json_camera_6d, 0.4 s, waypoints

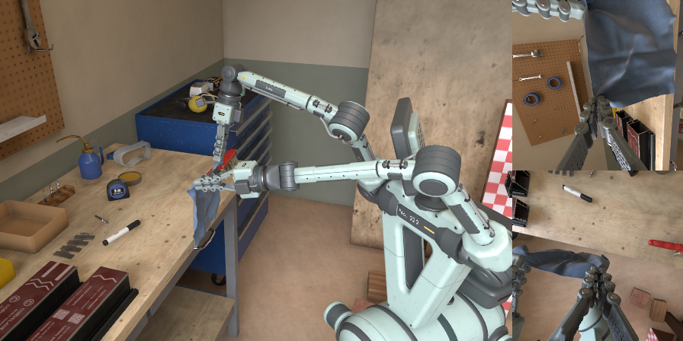R -110 -45 1324, -20 91 37, 30 -30 90, 2. L -144 34 1190, -92 8 39, 25 87 42, 1. Camera 926, 0 -90 -44
{"right": {"position": [-0.110, -0.045, 1.324], "rotation": [-0.932, -0.292, 0.215, 0.303, -0.302, 0.904], "gripper": 0.002}, "left": {"position": [-0.144, 0.034, 1.190], "rotation": [0.304, -0.482, 0.822, 0.253, 0.872, 0.418], "gripper": 0.001}}

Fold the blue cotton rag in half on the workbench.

{"right": {"position": [-0.119, 0.000, 1.347], "rotation": [-0.932, -0.292, 0.215, 0.303, -0.302, 0.904], "gripper": 0.000}, "left": {"position": [-0.154, 0.070, 1.208], "rotation": [0.305, -0.481, 0.822, 0.252, 0.873, 0.418], "gripper": 0.000}}
